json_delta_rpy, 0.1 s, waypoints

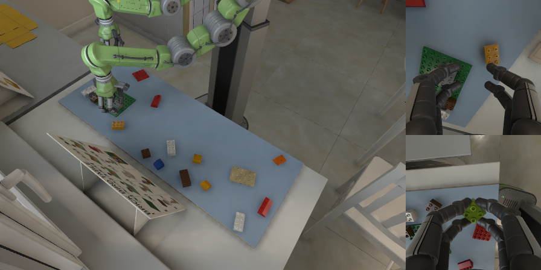R 470 -226 103, 0 1 -100, -96 -28 0, 4, tips 19 -9 146, 18 11 146, -18 11 146, -18 -11 146. L 610 92 93, 0 1 -100, 71 70 1, 42, tips 19 29 147, 18 -29 147, -18 -29 147, -18 29 147. Base. Camera 747 880 919, -36 -46 -81, -83 56 6

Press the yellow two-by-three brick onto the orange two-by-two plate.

{"right": {"position": {"x": 0.0, "y": -0.4, "z": -0.3}, "rotation": {"roll": -0.1, "pitch": 0.2, "yaw": -0.2}, "grip": 0.00, "thumb": {"thumb_x": -1.9, "thumb_y": 19.6, "thumb_z": -10.5}, "index": {"index_x": 5.0, "index_y": -29.0, "index_z": -16.0}, "middle": {"middle_x": 4.0, "middle_y": -29.3, "middle_z": -17.2}, "ring": {"ring_x": 4.0, "ring_y": 30.9, "ring_z": -19.0}}, "left": {"position": {"x": 9.1, "y": 25.5, "z": -3.2}, "rotation": {"roll": 0.2, "pitch": 0.0, "yaw": 7.3}, "grip": 0.33, "thumb": {"thumb_x": 0.0, "thumb_y": -0.2, "thumb_z": -0.6}, "index": {"index_x": 0.0, "index_y": 0.1, "index_z": 0.1}, "middle": {"middle_x": 0.0, "middle_y": 0.1, "middle_z": 0.1}, "ring": {"ring_x": 0.0, "ring_y": 0.2, "ring_z": -0.8}}, "base": {"forward": 0.0, "left": -0.4, "turn_left": -0.1}}
